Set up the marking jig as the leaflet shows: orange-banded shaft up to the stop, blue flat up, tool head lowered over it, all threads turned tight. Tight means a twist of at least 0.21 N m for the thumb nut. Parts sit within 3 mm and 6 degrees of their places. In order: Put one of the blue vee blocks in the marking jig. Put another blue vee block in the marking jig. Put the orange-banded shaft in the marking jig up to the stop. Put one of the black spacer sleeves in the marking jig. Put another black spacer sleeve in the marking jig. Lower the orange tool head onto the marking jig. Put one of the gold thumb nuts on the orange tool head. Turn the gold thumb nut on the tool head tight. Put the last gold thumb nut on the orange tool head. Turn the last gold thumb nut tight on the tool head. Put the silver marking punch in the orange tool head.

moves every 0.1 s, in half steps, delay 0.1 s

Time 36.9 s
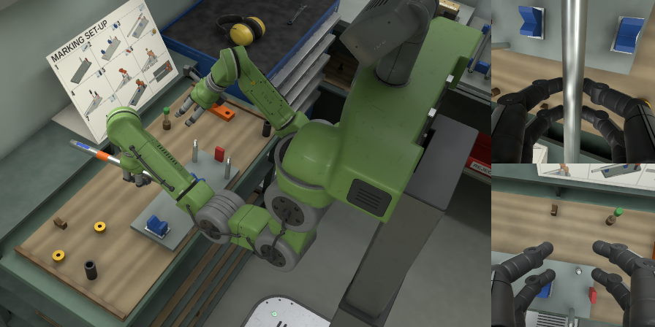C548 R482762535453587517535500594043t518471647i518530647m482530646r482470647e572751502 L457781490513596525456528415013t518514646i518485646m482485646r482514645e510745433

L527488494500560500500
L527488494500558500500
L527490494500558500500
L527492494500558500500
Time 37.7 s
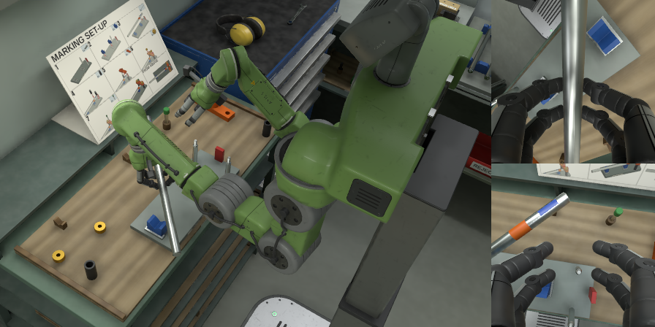C548 R482762535453587517535500594043t518471647i518530647m482530646r482470647e572751502 L468781487526596507407527476013t518514646i518485646m482485646r482514645e512733435

L525498495500556500500
L522506494500556500500
L520518495498556501500
L516544496498548501500
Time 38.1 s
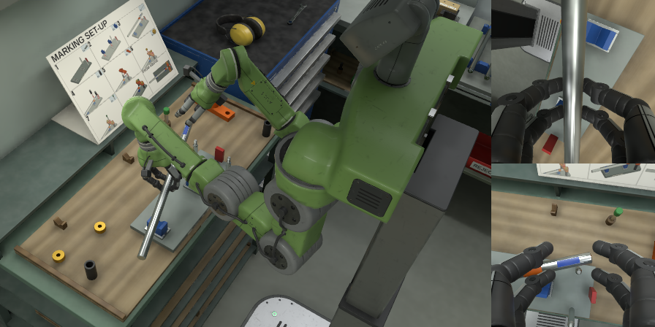C548 R483762535453587517535500594043t518471647i518530647m482530646r482470647e572751502 L473783485527596496406527518013t518514646i518485646m482485646r482514645e514728437

L511564498500538500500
L506562499500520500500
L502542499
L502518499
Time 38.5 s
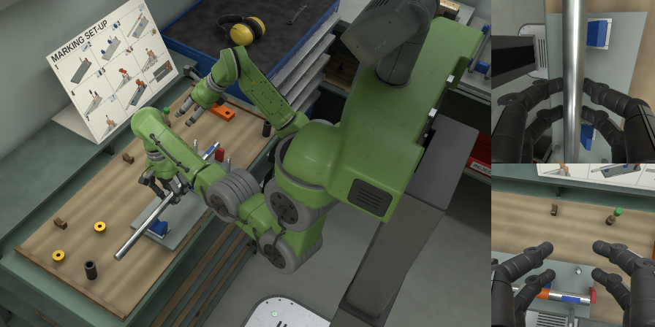C548 R483762535453587517535500594043t518471647i518530647m482530646r482470647e572751502 L476797484524596486417528549013t518514646i518485646m482485646r482514645e515734439

hold
L503490498501500502500
L502488499
L502492499
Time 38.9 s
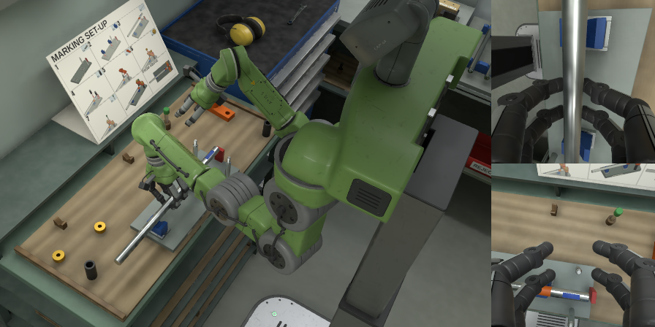C548 R483762535453587517535500594043t518471647i518530647m482530646r482470647e572751502 L476801484524596486417528549013t518514646i518485646m482485646r482514645e516736438

L500502500
L501512502
L503514501
L504510502
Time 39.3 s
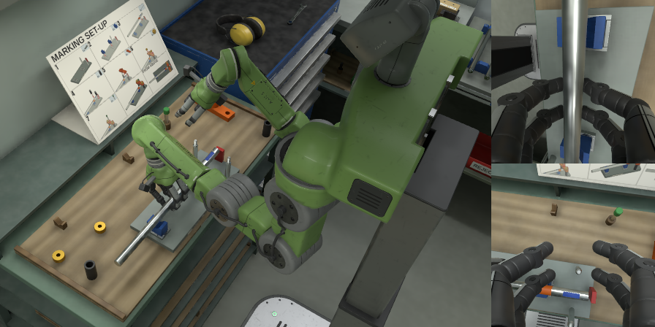C548 R483762535453587517535500594043t518471647i518530647m482530646r482470647e572751502 L475803485524596486417528549013t518514646i518485646m482485646r482514645e516737439

L505502504
L505496504
L505496501
L503498501
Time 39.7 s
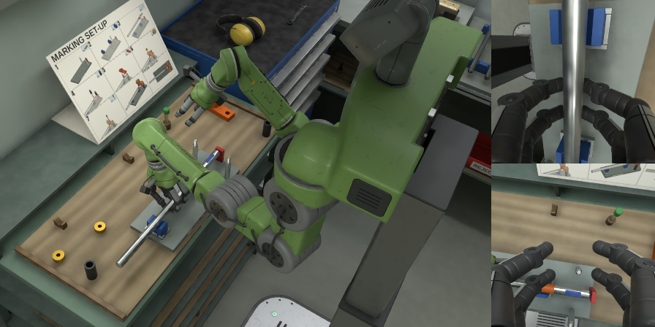C548 R483762535453587517535500594043t518471647i518530647m482530646r482470647e572751502 L476806485524596486417527548013t518514646i518485646m482485646r482514645e516739439

L502496499
hold
hold
L503492501
L504492502
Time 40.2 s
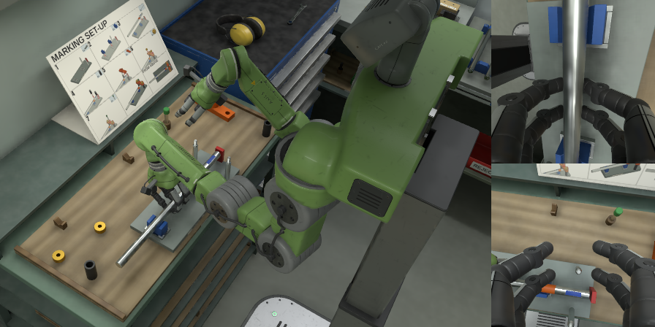C548 R483762535453587517535500594043t518471647i518530647m482530646r482470647e572751502 L476807486523596486417527549013t518514646i518485646m482485646r482514645e516740439

L505494504502500499500
L505494504
L505494504
hold
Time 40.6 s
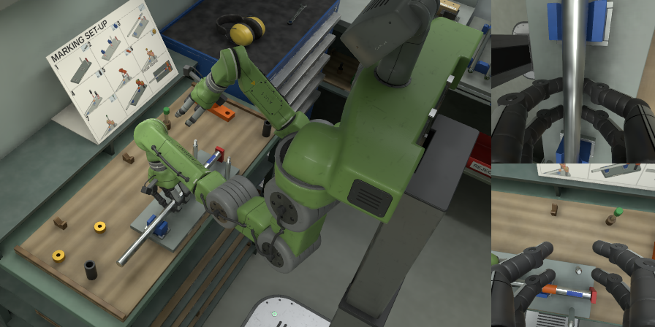C548 R483762535453587518535500594043t518471647i518530647m482530646r482470647e572751502 L477807486524596486417527549013t518514646i518485646m482485646r482514645e516740439

hold
L502490499500500500500
hold
hold
hold
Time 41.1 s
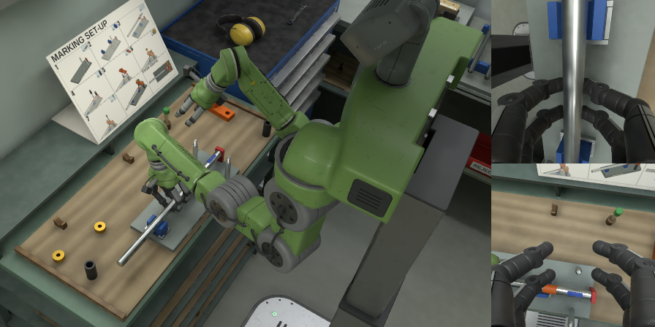C548 R483762535453587517535500594043t518471647i518530647m482530646r482470647e572751502 L477807486524596486417528549013t518514646i518485646m482485646r482514645e516740440

hold
L502490499
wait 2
R507500500500502500500t500499500 Lt500471483i500540474m500540474r500460474
R522506510496512498500t500496500i500503500m500503500r500497500 L504500500t500485493i500522490m500521490r500479490
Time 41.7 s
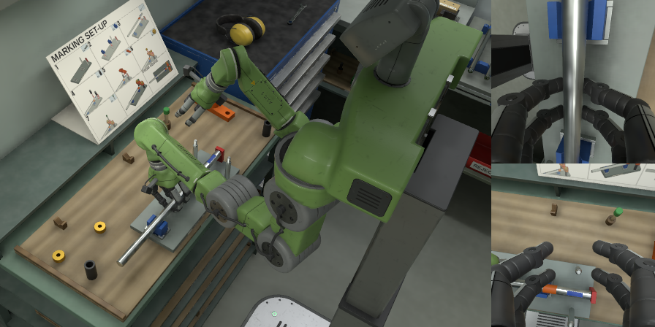C548 R483762535453587518535500594043t518471647i518530647m482530646r482470647e572751502 L477807486524596486417528549013t518514646i518485646m482485646r482514645e516740439

R541516523492526493500 L503502501t500501500i500501500m500501500r500499500
R564528539487544489500 L503500501i500499500m500499500r500501500
R578536552486558487500 Lt500502500i500499500m500499500r500501500
R587540559488566486500 Lt500501500i500499500m500499500r500501500
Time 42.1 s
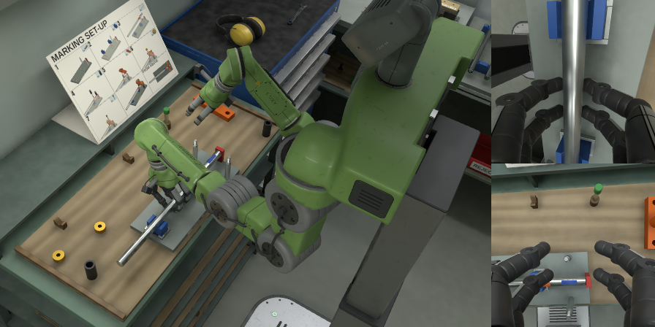C548 R493767542463590521557504582049t518467647i518532647m482532646r482467647e575752502 L477807487524596487417527549017t519516646i518483647m482483646r482516646e515740440

R589540559490570487500 Lt500503500i500498500m500498500r500502500
R590540557494572490500 L503498498t500509500i500491500m500491500r500510500
R589540555497572490500 Li500490499m500490499
R589542555502572492500 Lt500507500i500493500m500493500
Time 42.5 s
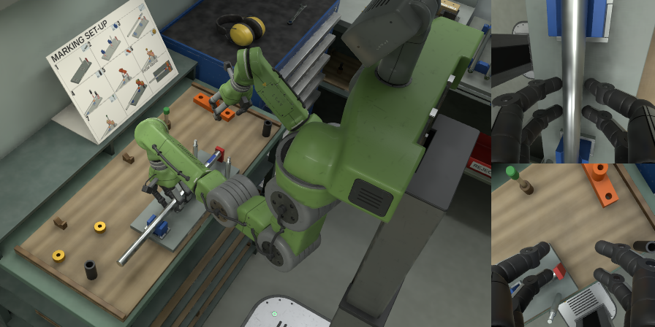C548 R513776555483594529591503542050t518467647i518533647m482533646r482467647e581753502 L477807487524596486417527549028t519522646i518478647m482478647r482521646e515740440

R587542556507572492500 L501496497
R588542558509570492500 L501480497
R588542558513570495500 L500458500501502502500
R586542554517566497500 L492440514511516507500
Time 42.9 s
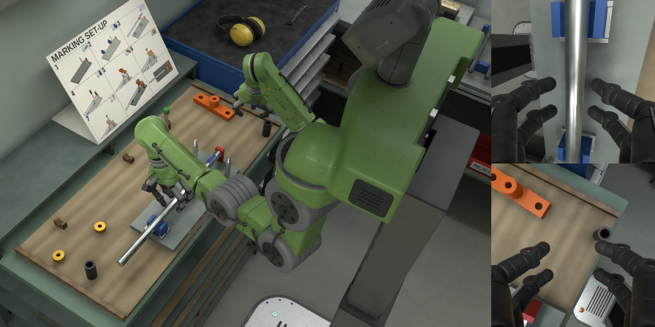C548 R533786568505593535599498489050t518467647i518533647m482533646r482467647e585757501 L477804487524596487417527549038t519527646i518473647m482473646r482526646e516739440

R579542549519558496500 L481432527522532515500
R557542534515542498500 L470436540530550524500
R534540520511524498500 L464446550535562533500
R516524507506510499500 L458452556534566538500
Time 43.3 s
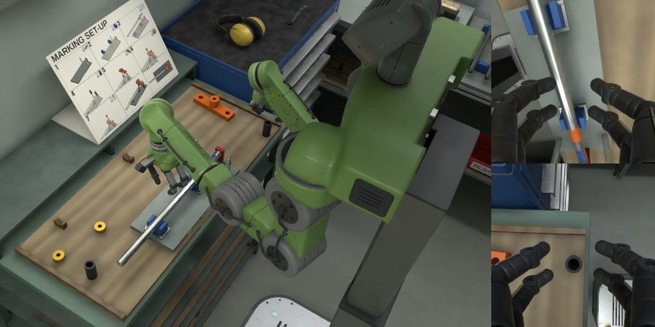C548 R547794576520590540589500455050t518467647i518533647m482533646r482467647e588761501 L472792493511599497429510570038t519527646i518473647m482473646r482526646e518735438

R504508500 L458454556531566542500
L463458551527562542500
R501498497500500500500 L469466543520556539500
L477474532513542531500
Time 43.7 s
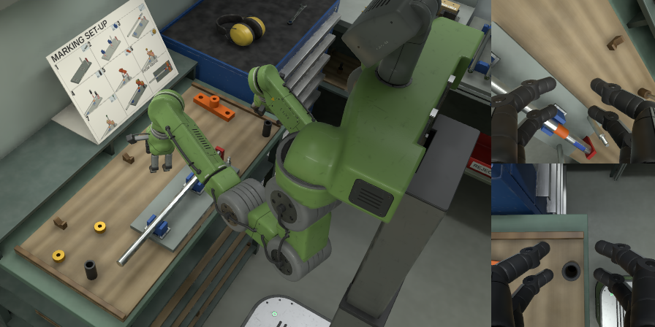C548 R549798578522588541587501451050t518467647i518533647m482533646r482467647e589763500 L462781508483596524479473594038t519527646i518473647m482473646r482527646e521738436

L486484520508528523500
L493492508505514513500
L498496501
hold
